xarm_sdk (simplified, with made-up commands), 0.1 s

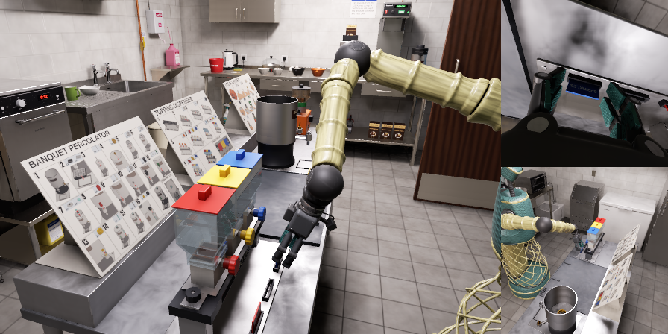R 707 59 57, 37 -3 -93, 9 100 0, 72. Base. Camera 642 829 614, 19 -91 -38, -98 -21 0
arm.set_servo_cartesian([707.2, 59.4, 57.4, 179.9, 22.0, 174.7])
arm.set_gripper_position(546)
base.move(0.0, 0.0, 0.0)

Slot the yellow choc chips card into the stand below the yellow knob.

arm.set_servo_cartesian([696.8, 49.2, 80.2, 179.9, 22.0, 174.8])
base.move(0.0, 0.1, 0.0)
